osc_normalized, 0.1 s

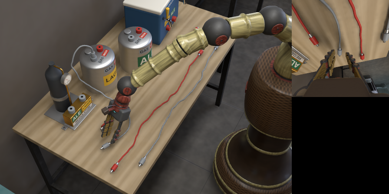R 755 507 66, 22 36 -91, -85 53 0, 39. Base. Camera 314 1349 1460, 19 -61 -77, -96 -29 -1

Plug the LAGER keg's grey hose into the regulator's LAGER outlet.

[0.012, 0.011, -0.048, 0.000, -0.003, -0.032, 0.52, 0.000, 0.000, 0.000]
